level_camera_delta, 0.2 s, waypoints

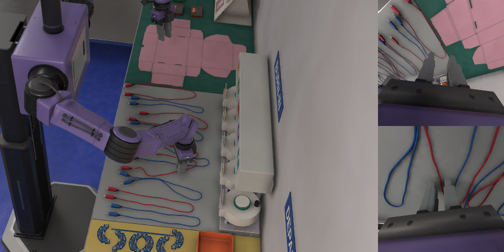R 109 1505 1322, 0 100 0, -27 0 96, 17. L 20 1295 1846, 13 98 -12, 69 0 72, 28. Base. Camera 2329, 6 70 71, 100 -9 0

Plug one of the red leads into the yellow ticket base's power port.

R499511500500501500500 L500500500500500500500 B500500500
